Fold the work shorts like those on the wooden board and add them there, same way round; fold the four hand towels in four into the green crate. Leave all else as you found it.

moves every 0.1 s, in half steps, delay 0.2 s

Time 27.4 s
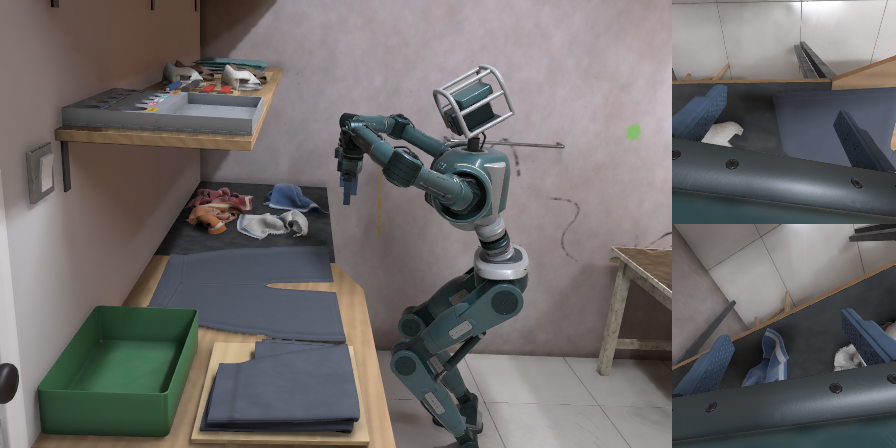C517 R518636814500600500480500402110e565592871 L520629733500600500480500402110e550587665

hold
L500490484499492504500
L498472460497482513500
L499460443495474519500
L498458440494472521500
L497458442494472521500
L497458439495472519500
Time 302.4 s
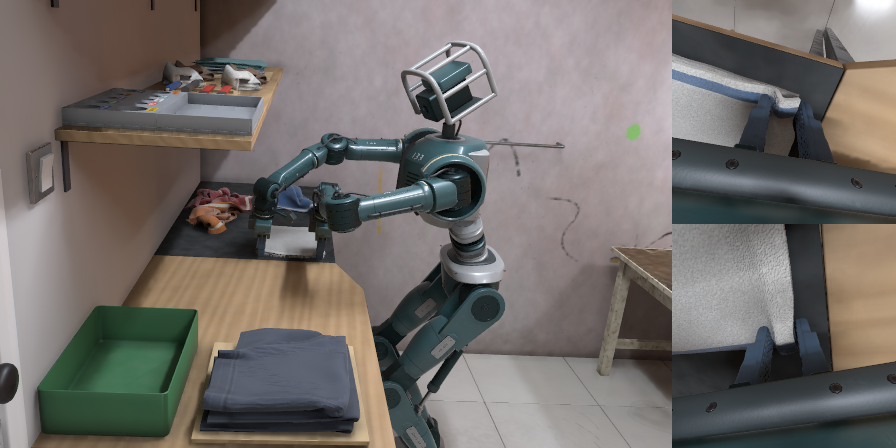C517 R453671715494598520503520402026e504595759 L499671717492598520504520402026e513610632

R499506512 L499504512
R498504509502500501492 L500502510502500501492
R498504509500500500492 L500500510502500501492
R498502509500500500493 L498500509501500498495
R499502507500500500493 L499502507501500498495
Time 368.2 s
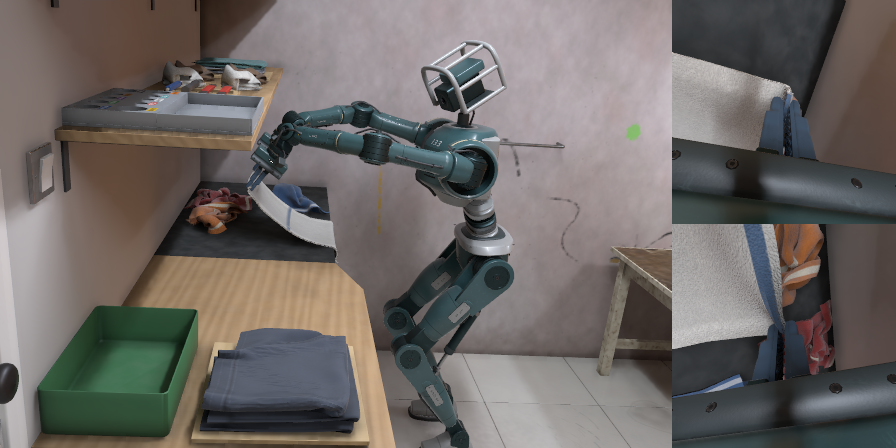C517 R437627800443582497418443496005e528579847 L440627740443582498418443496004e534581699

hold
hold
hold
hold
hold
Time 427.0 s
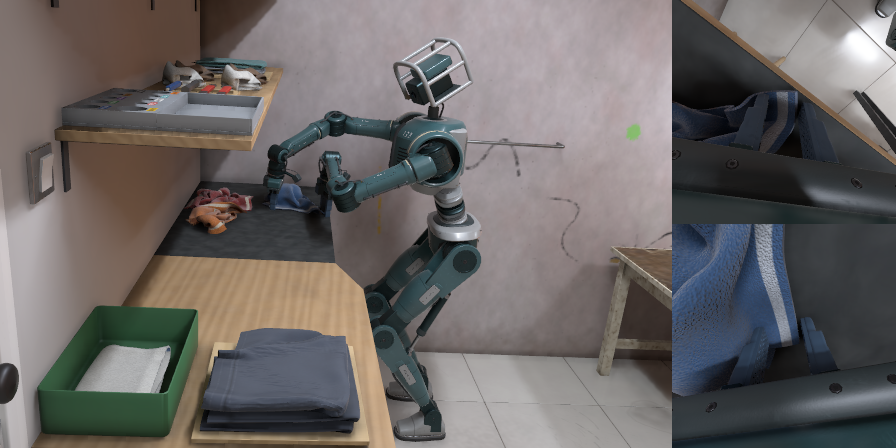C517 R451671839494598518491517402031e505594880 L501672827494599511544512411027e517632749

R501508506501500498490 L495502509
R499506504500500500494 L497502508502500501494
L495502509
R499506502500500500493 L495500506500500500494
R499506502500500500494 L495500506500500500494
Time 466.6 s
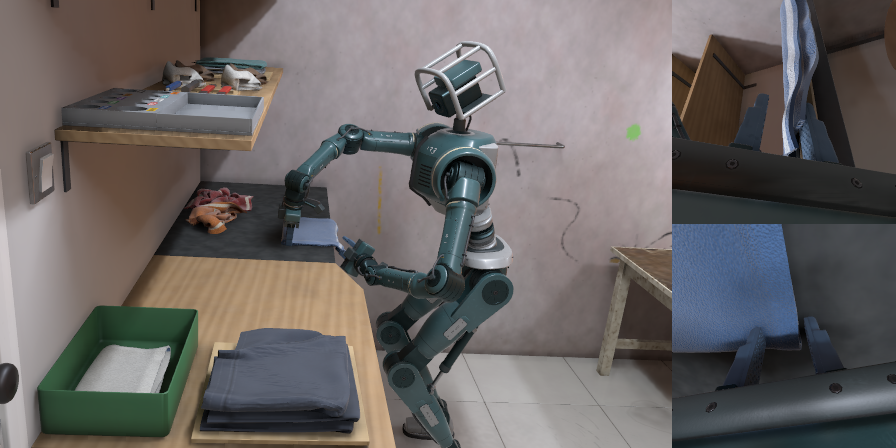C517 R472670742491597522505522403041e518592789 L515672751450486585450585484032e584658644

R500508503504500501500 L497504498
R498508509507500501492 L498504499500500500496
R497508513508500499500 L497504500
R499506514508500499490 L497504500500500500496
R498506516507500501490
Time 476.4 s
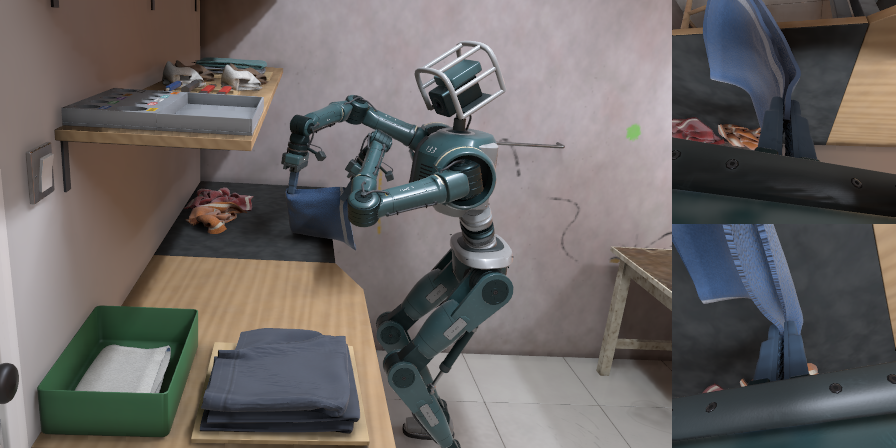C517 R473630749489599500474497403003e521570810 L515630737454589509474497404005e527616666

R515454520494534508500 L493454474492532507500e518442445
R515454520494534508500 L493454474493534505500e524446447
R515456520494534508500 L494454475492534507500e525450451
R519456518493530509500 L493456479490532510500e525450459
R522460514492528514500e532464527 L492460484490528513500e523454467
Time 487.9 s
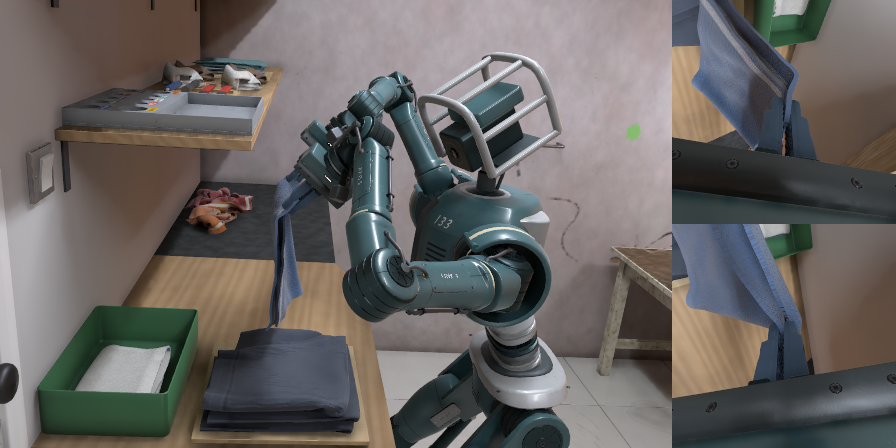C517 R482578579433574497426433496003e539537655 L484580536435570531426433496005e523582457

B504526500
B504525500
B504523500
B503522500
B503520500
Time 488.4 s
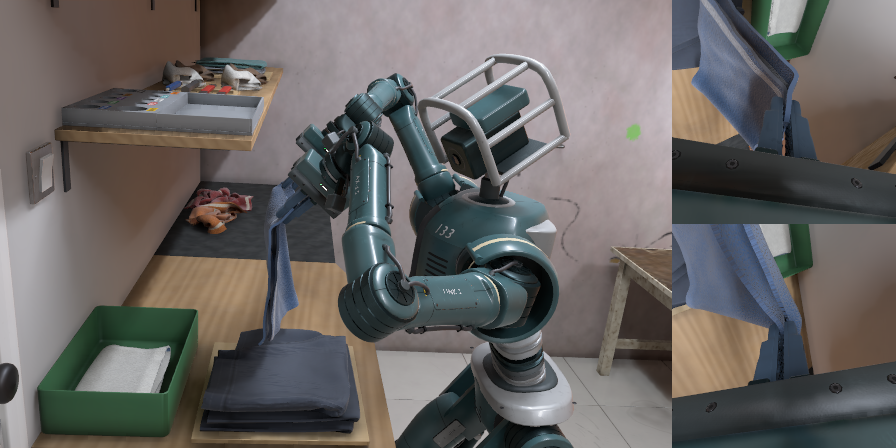C517 R481578565433574497426433496003e538537640 L483580522435570531426433496005e521582443

B503519500
B503517500
B502516500
B502514500
B502513500
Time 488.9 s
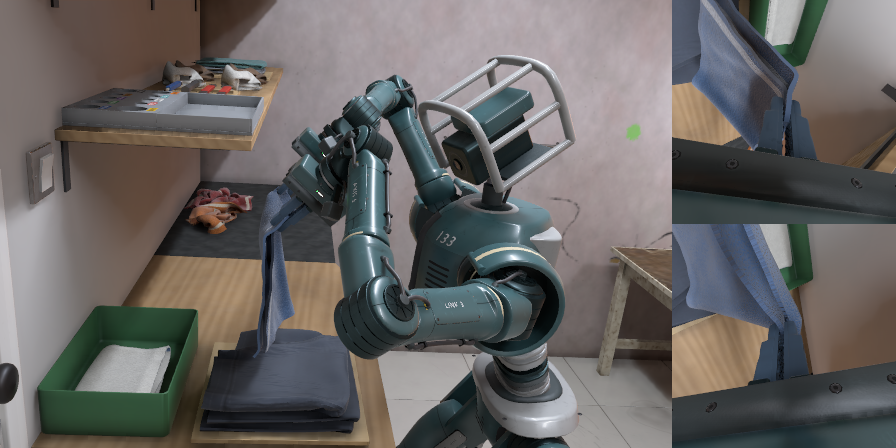C517 R479578554433574497426433496003e537537629 L482580511435570531426433496005e520582432

B502511500
B501509500
B501507500
B501506500
B501504500
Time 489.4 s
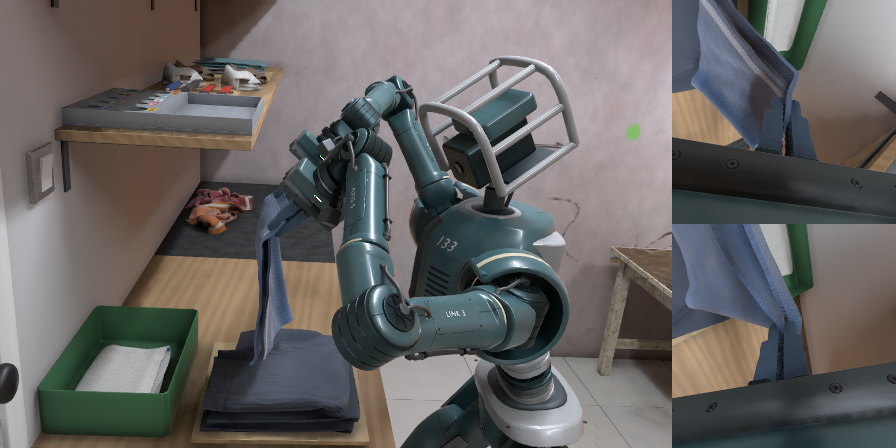C517 R479578548433574497426433496003e536537623 L481580505435570531426433496005e519582425

B500503500
hold
hold
hold
hold
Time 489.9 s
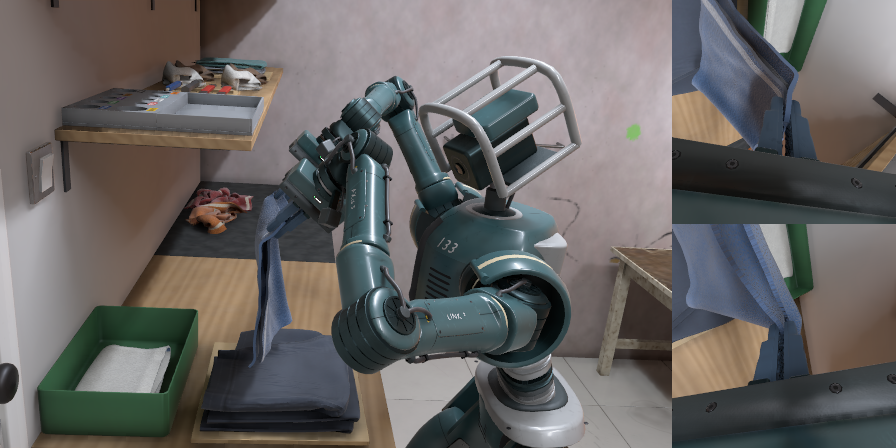C517 R479578547433574497426433496003e536537621 L481580503435570531426433496005e519582423

hold
hold
hold
hold
hold
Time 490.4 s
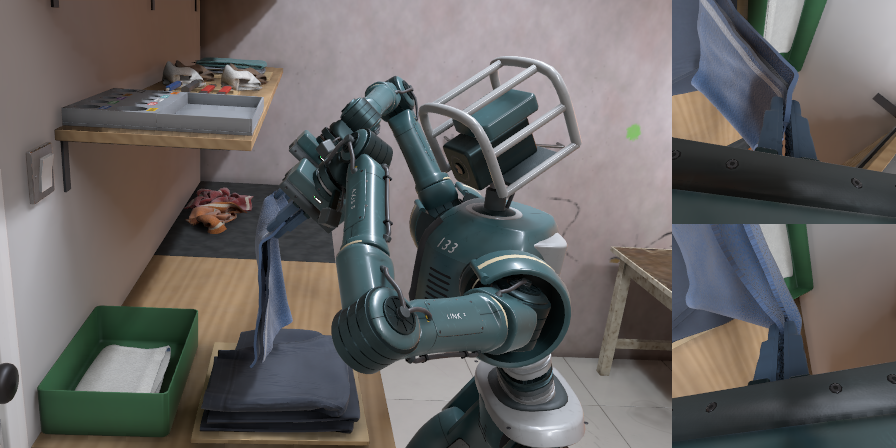C517 R479578547433574497426433496003e536537621 L481580503435570531426433496005e519582423

hold
R487502507499500512500 L487502507499500512500
R473504512499500524500 L473506512499502524500
R469506517498500529500e495512516 L468508515498502529500
R470504515498500529500e485520519 L469506514498500529500
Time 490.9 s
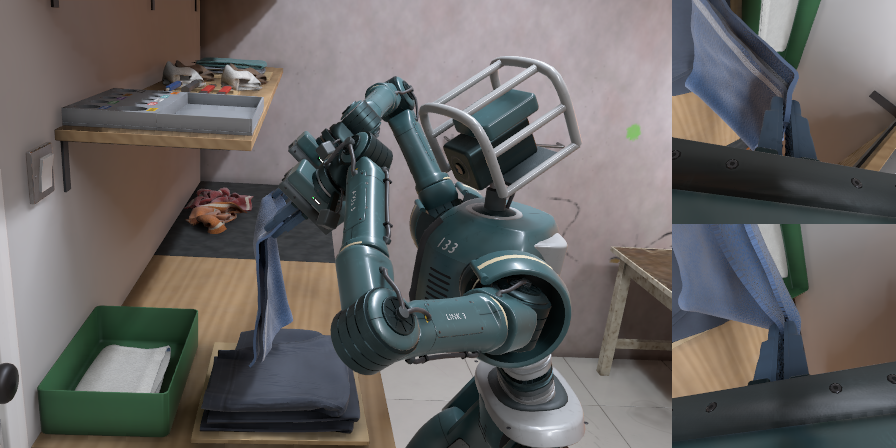C517 R477579548429570496430429496003e536537621 L479581504431566530430429497005e519582423

R469504514498500529500e486520517 L469506517499500527500
R467504513499502527500 L468506515499502527500
R459504506497502526500 L459504506498502529500
R450502499498500529500 L448502498498500529500
R444502497498498529500 L442500496499500530500
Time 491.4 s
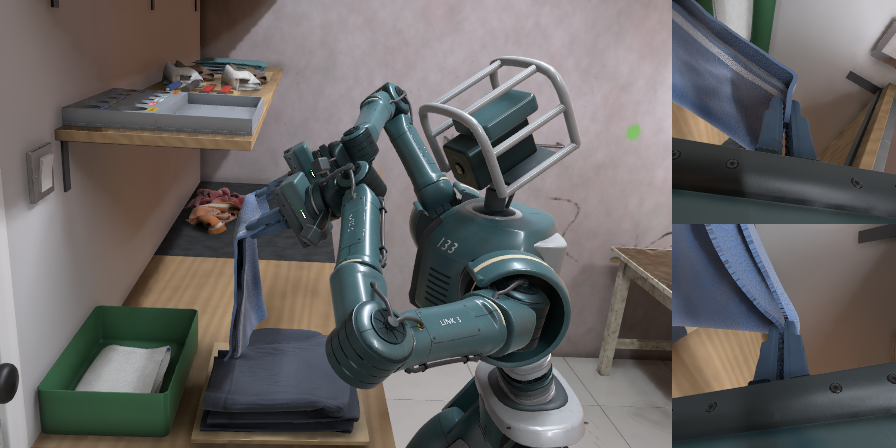C517 R468580551413549496451413498003e534541625 L470582508417547531450413498005e518587423

R444502497499500527500 L443502498501500528500
R444500497498500529500e472512483 L444502497499500527500
R442500496499500527500e470514484 L444500497499500527500
R440500496500500520500e470516487 L440500496498500522500
R434500497499500512500e471518488 L435500495499500512500
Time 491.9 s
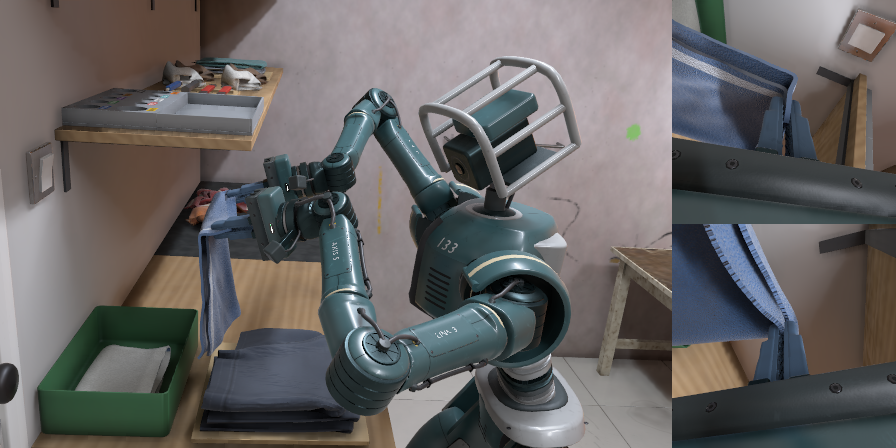C517 R452580551403525496475403499003e527545623 L454583508408524530474403499005e518595422

R434500497499500507500e473518486 L434502497499500507500
R434500497499500507500e475516486 L436500498499500507500
R444502497e478514486 L444502497
R454506497500498500500e483512489 L452506496
R458506498 L457508497500500500500
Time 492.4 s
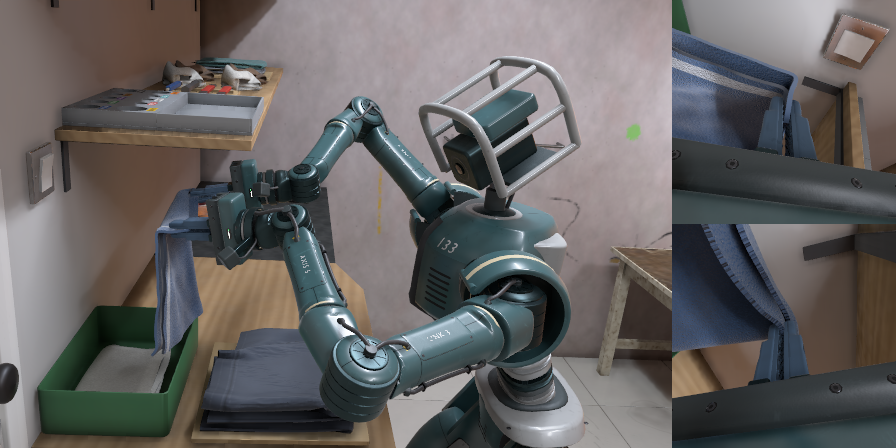C517 R435580550401516496484401500003e519549618 L437583507406516530483401500005e516599425

R461504498 L461508498501500498500
R476504499500500500500 L477504500
R493500499 L493500499
R500498500500500500500
hold
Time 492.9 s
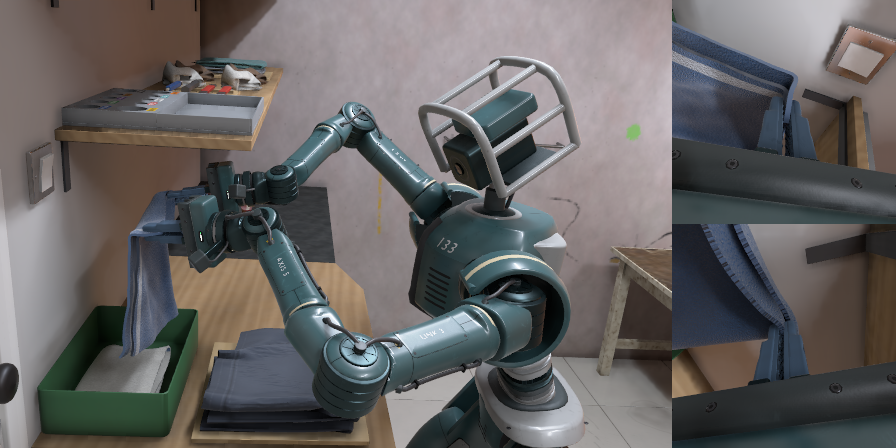C517 R425582550402517495483401499003e514552615 L427585507406517530482402499005e513600428

hold
hold
L501498498
hold
hold
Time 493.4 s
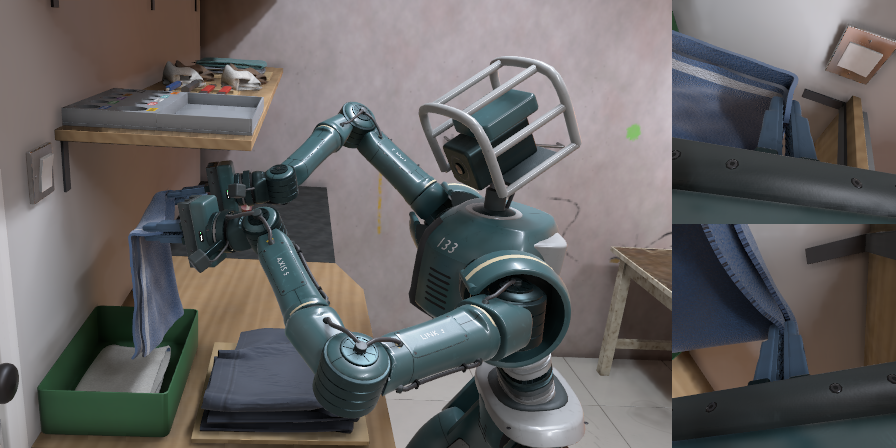C517 R425582550402517495483401499003e514552615 L427584506406517530482402499005e513600428

hold
hold
hold
hold
hold
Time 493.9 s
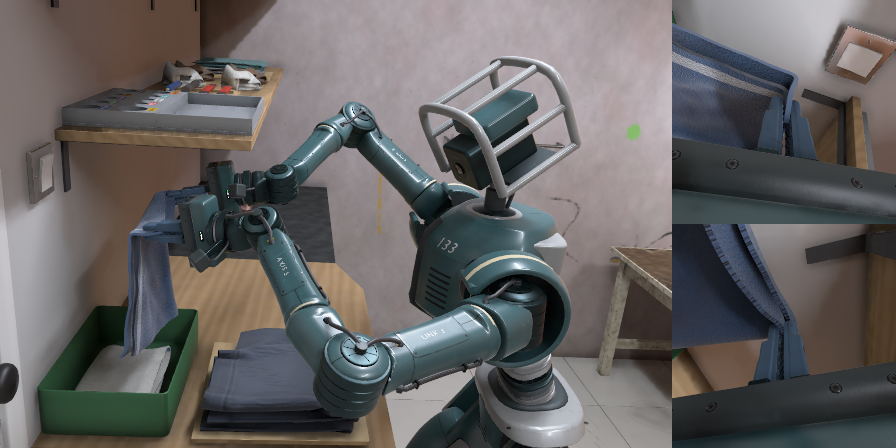C517 R425582550402517495483402499003e514552615 L427584506406517530482402499005e513600428

R504516501501500493500 L504518501501500493500
R507534501501500483500 L507536501500500484500
R508542499500500480500 L508544499500500480500
R510540500502500481500 L508542499502500481500
R510542500502500481500e501496496 L508542499500500480500
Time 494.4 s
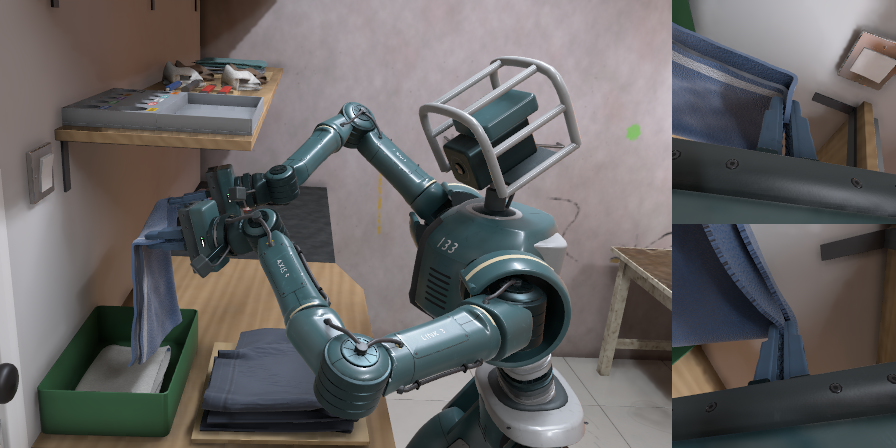C517 R426586550403525495475403499003e514552616 L428589506408524530475403499005e514601427

R504542501500500480500 L504542501500500480500
R483540499501500483500 L484544500502500481500
R461544498501500483500 L463546499501500483500
R451544497501500486500 L450546496500500484500e486500522
R451544497500500487500 L450544496500500487500e486502522
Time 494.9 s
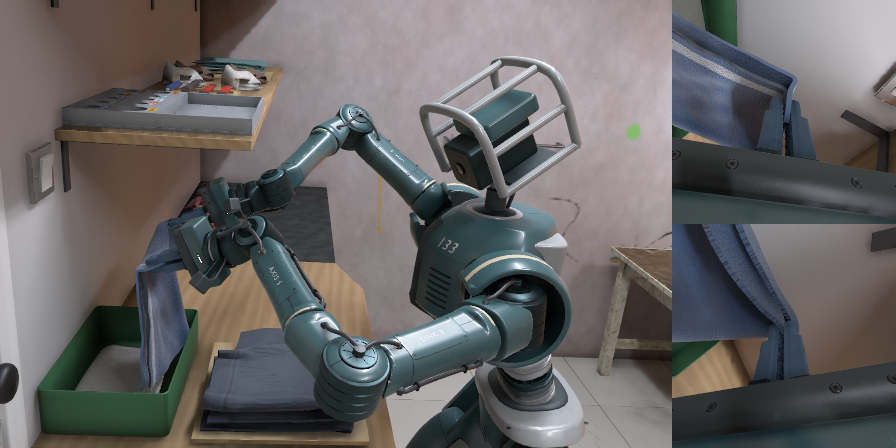C517 R425598550409541496459409498003e513553614 L427601506413539530458409498005e513602428

R444546497502500491500 L447544496502500491500e483504525
R434548497501500496500 L440546496e482514529
R430546496500500497500 L434544497500500497500
R432546495e463558473 L437546496
R440544496e469560475 L442544496
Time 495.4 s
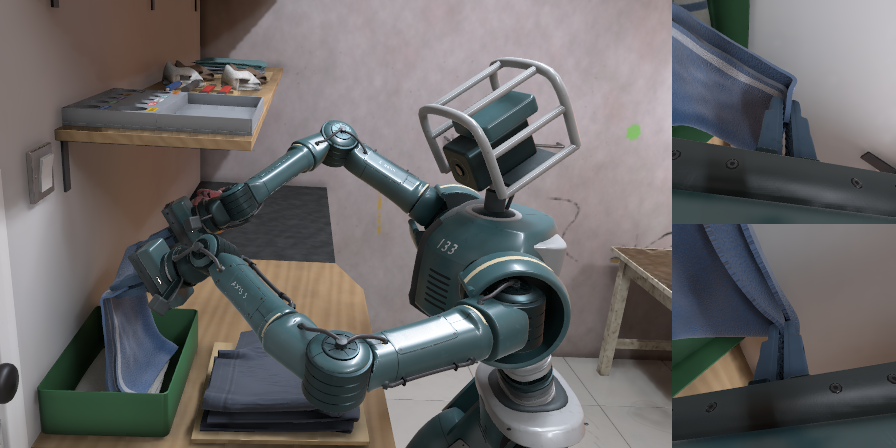C517 R409610549413549496451413498003e505562606 L412613505417546531451413498005e509603435

R446540498 L447540496
R450536496 L451538497
R457538497500500500500 L457538497
R483550499501500496500 L478552498501498496500
R516564500500500490500 L507566501500498490500
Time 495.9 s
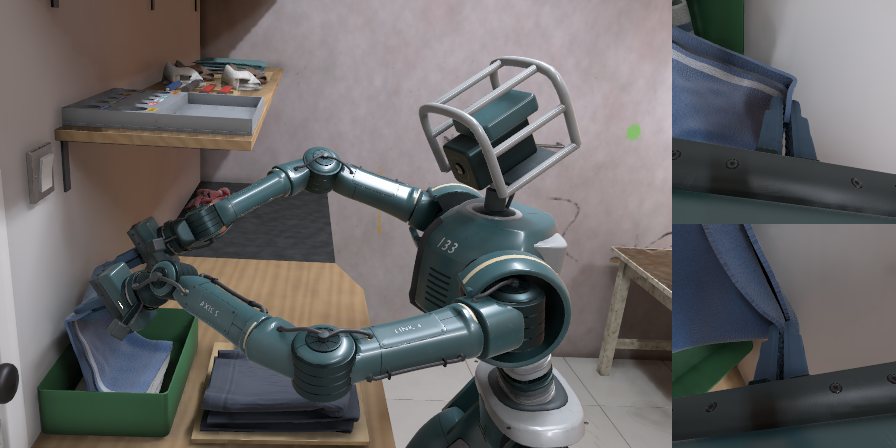C517 R393622548413550496450413498003e497576598 L396625505417547531450413498005e504607445

R548568504500500480500 L534566502502500478500
R566566506502500468500 L552560502502500468500
R562550502502500466500 L552544502500498467500
R549536503502500468500 L542534502499498469500
R542532502502500471500 L534528502498498470500
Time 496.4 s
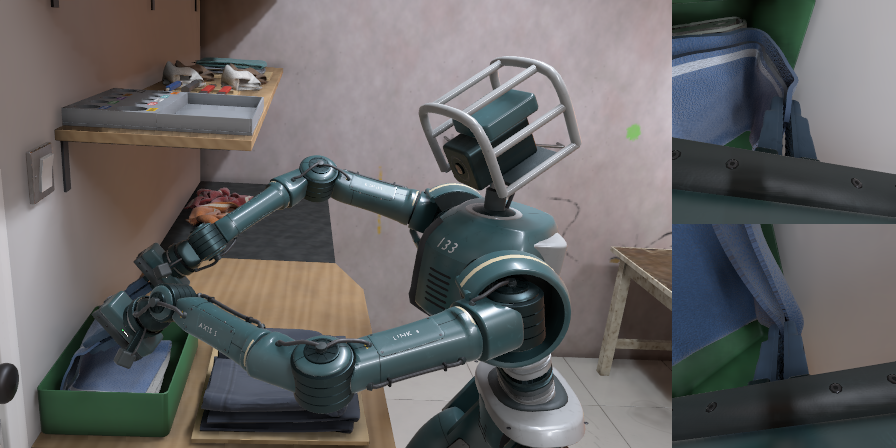C517 R402639549423564496436423497003e496581599 L402641505426560530436423497005e505612446

R539530502502500471500 L534524502498498470500
R536526503501500473500 L532520502497496472500
R532522502503500474500 L527518501498496473500
R529522502503500474500 L526518503497498475500
R527520501501500476500 L524516501497498475500
